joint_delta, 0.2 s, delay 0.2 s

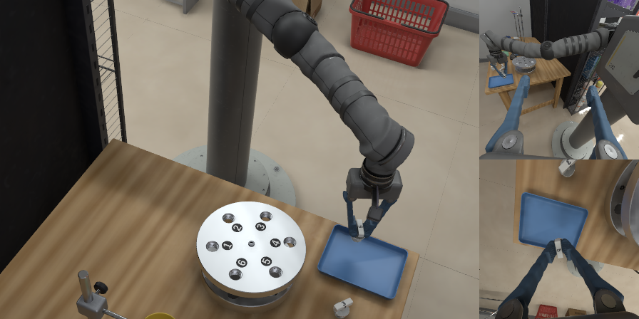R joints 69 -11 52 37 93 110 -13, 717 -285 85, 3 -2 -100, -66 -75 -1, 10. L joints 25 35 4 128 -97 108 -66, 355 126 389, -11 -95 -28, -99 11 -1, 124. Camera 1102 -1046 1145, -48 48 -74, 66 75 6

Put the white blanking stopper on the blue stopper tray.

R485520514440539417563490
